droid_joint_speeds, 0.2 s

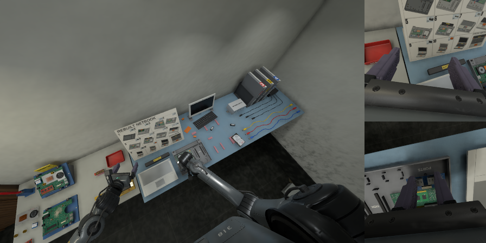R joints -11 2 -23 88 1 -84 23, 301 -105 43, -11 0 -99, 1 100 0, 35. L joints 4 59 -51 116 3 -30 -129, 446 209 232, 71 -32 -63, -42 -91 0, 94. Torso joints 653. Base. Camera 217 -29 967, 41 -21 -89, -45 -89 0

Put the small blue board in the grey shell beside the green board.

[0.03, -0.02, 0.00, -0.14, 0.00, 0.11, 0.00, 0.73, 0.00, 0.00, 0.00, 0.00, 0.00, 0.00, 0.00, 0.00, 0.000, 0.000, 0.000, 0.00]
